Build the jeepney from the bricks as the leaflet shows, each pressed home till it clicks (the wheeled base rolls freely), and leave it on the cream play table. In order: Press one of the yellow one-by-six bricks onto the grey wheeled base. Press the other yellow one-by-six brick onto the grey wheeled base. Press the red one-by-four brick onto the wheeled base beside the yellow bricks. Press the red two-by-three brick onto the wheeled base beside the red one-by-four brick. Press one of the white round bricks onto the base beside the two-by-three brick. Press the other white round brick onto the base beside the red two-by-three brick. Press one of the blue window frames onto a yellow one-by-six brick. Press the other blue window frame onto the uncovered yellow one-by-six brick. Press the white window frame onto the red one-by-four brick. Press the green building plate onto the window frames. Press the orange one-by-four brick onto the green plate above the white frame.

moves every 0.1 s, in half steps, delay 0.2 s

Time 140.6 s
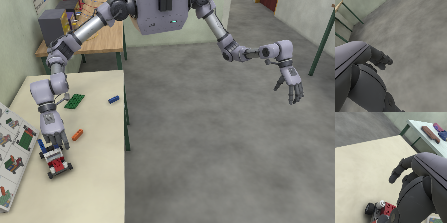C539 R403679423504599491539490409037t515511615i524582617m505543574r489540566l473538560e375634530 L645677503500600500461500592096t515512623i526395624m505394625r484394622l460398603e595659587

R543500510502536499500t500504499i500495498m500500499r500500499l500500499
R543500510502538499500t500507499i499493497m500500497r500500497l500500498
R543502513503536500500t500509498i499491497r500500497
R544506512503536500500t501506499i500495498m500500497r500500497l500500498
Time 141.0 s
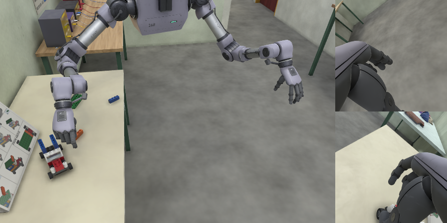C539 R412679425503600491514491401030t515516614i523577617m505544573r489540565l473538558e384646531 L645676503500600500461500592096t515512623i526395624m505394625r484394622l460398603e595659587

R543510510502536499500t500491500i501509500m500500503r500500503l500500503
R543516510502536499500m500500504r500500504l500500503
R544520512503536500500
R544522512503536500500t500496500
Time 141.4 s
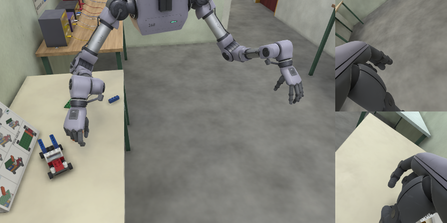C539 R422680428501600492486492401027t516518613i523576615m505543572r489540564l473538558e401660530 L645677503500600500461500592096t515512623i526395624m505394625r484394622l460398603e594659587

R546522510503536500500
R543522510503536500500
R543522510503536500500
R544522512503536500500
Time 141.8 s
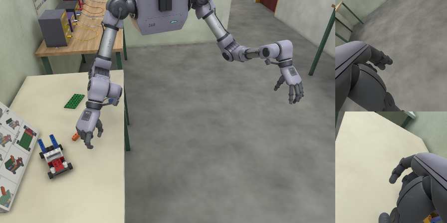C539 R431685430500600494461494408035t515512613i524581615m505544574r489540566l473538559e423668530 L645677503500600500461500592096t515512623i526395624m505394625r484394622l460398603e594659587

R543522513503536500500
R543522510503536500500
R543520510503536500500
R541520511503536500500
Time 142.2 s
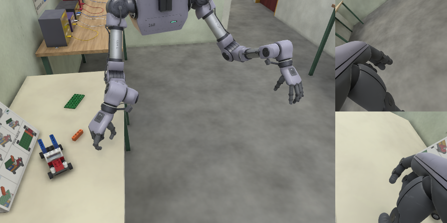C539 R440690433499600496437496423035t516512613i524581615m505544574r489540566l473538559e441670529 L645677503500600500461500592096t515512623i526395624m505394625r484394622l460398603e594659587

R541520511503534500500
R540520510503532500500
R537518509502532499500
R530514507502524499500
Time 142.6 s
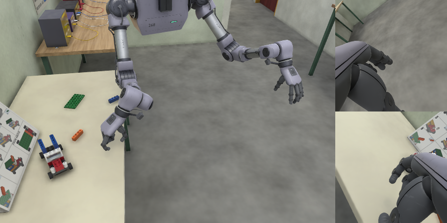C539 R449694435498600498419497441035t516512613i524581615m505544574r489540566l473538559e454669527 L645677503500600500461500592096t515512623i526395624m505394625r484394622l460398603e594659587

R519510505500516500500
hold
R501502502
hold
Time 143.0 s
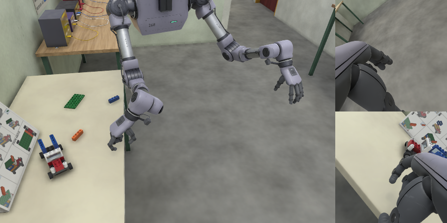C539 R455696436498600498411498455035t516512613i524581615m505544574r489540566l473538559e459667526 L645676503500600500461500592096t515512623i526395624m505394625r484394622l460398603e595659587

hold
hold
B498501494
B496503484
B493506472
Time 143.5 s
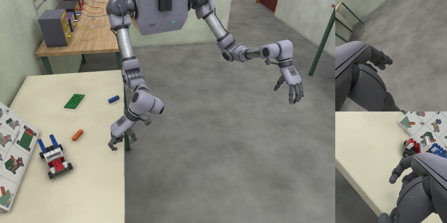C539 R455697436498600498411498455035t516512613i524581615m505544574r489540566l473538559e459667527 L645677503500600500461500592096t515512623i526395624m505394625r484394622l460398603e594659587

B490508461
R500500500 B487510451
B485513441
B484514435
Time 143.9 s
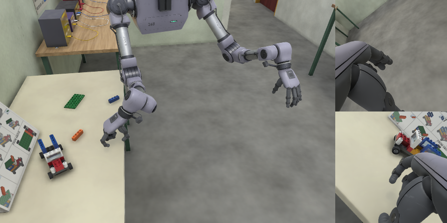C539 R441696444498600499407498464035t516512613i524581615m505544574r489540566l473538559e453667535 L637676493500600500470500595096t515512623i526395624m505394625r484394622l460398603e594659580

B483515429
B481516424
B480517422
B480518421
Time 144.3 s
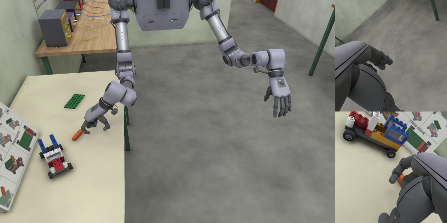C539 R415696466498600499402498483035t516512613i524581615m505544574r489540566l473538559e444667553 L616676474500600500489500599096t515512623i526395624m505394625r484394622l460398603e592659568

B481517422
B482516425
B483515429
B485514437
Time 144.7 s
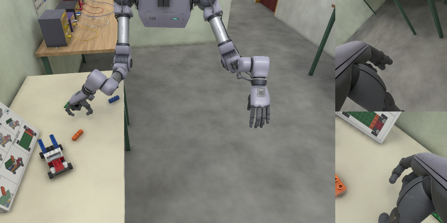C539 R390697498498600499400498506035t516512613i524581615m505544574r489540566l473538559e439667575 L587677459500600500513500599096t515512623i526395624m505394625r484394622l460398603e586659555

B486512445
B488510453
B490508462
B494505474
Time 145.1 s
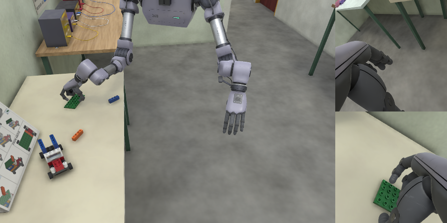C539 R376697525498600500403498524035t516512613i524581615m505544574r489540566l473538559e439667592 L563677451500600500531500595096t515512623i526395624m505394625r484394622l460398603e580659547

B497503486
hold
R502500499502500499500
R500500500
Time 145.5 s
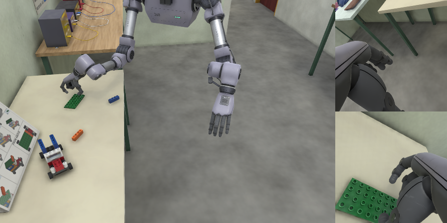C539 R372696536498600500405498531035t516512613i524581615m505544574r489540566l473538559e439667597 L554677449500600500538500593096t515512623i526395624m505394625r484394622l460398603e578659545

hold
hold
hold
R500510500
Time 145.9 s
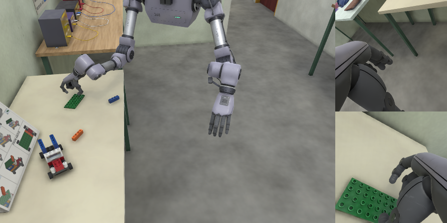C539 R372697536498600501405498531035t516512613i524581615m505544574r489540566l473538559e439667596 L554677449500600500537500593096t515512623i526395624m505394625r484394622l460398603e578659545

R499520498
R500526497
R500524497
R500514497
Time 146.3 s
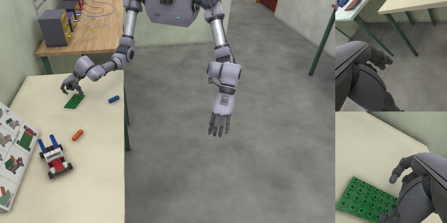C539 R372700536498600501405498531035t516512613i524581615m505544574r489540566l473538559e439667597 L554677449500600500537500593096t515512623i526395624m505394625r484394622l460398603e578659545

R500506500
hold
hold
R500508500
R500516500
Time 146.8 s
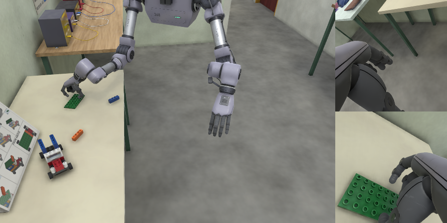C539 R372702536498600501405498531035t516512613i524581615m505544574r489540566l473538559e439667597 L554677449500600500537500593096t515512623i526395624m505394625r484394622l460398603e578659545

R498526501
R498532501
R500528500
R502516499
